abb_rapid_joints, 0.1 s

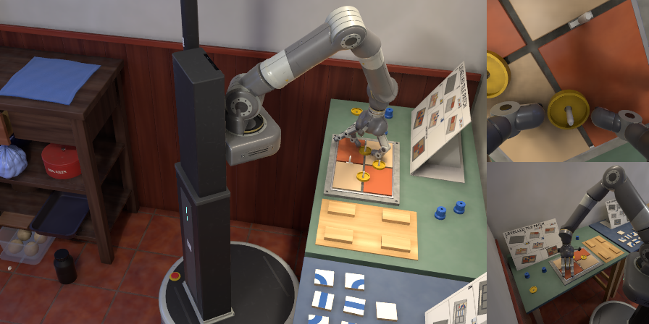R joints 34 44 31 113 -41 40 -108, 538 -46 31, -3 8 -100, -42 90 9, 48, tips 0 -36 159, 30 113 167, 0 35 161, -30 106 170. Torso joints 824. Base. Camera -595 -1475 1390, 31 71 -63, 92 -40 1
MoveAbsJ [33.9,43.6,31.1,113.3,-40.8,39.7,-108.4], vmax, fine, tool0;
g_MoveTo 47.9;
Set_thumb [0.0,-36.3,158.7];
Set_index [30.3,113.1,166.7];
Set_middle [0.0,34.9,161.0];
Set_ring [-30.3,106.1,170.2];
Set_torso [823.6];
Set_base [0.0,0.0,0.0];

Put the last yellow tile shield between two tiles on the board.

MoveAbsJ [34.2,42.9,31.5,113.4,-40.5,40.4,-108.8], vmax, fine, tool0;
g_MoveTo 50.1;
Set_thumb [0.0,-37.8,159.1];
Set_index [30.3,120.5,160.2];
Set_middle [0.0,35.1,161.0];
Set_ring [-30.3,119.6,160.9];
Set_base [0.2,0.0,0.0];
